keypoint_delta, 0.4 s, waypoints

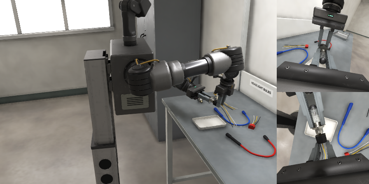R 410 621 1341, -15 98 15, 76 1 65, 22. L 364 611 1395, 64 21 -74, -76 0 -65, 18. Base. Camera 763, -2 37 93, 100 5 0

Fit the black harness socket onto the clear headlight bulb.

R493498508500500500500500500 L504501495514501512486501488 B500500500
